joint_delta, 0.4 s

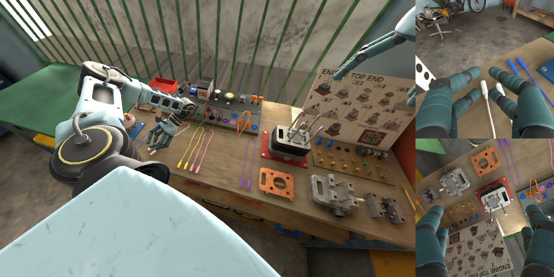R joints 126 -11 -127 24 -37 107 121, 548 -25 1228, 0 0 -100, 0 100 0, 112, tips 19 -66 131, 19 66 131, -19 66 131, -19 -66 131. L joints 87 75 -126 94 -82 111 101, 201 466 876, -87 11 -47, 13 99 0, 10, tips 19 13 131, 19 -13 131, -19 -13 131, -19 14 131. Torso joints 709. Base. Head 43 54. Camera 108 52 1400, 43 40 -81, 68 -74 0

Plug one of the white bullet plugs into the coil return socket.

R503503501506501498502500 L391363474332569511454501t500500500i500500500m500500500r500501500 B500500500
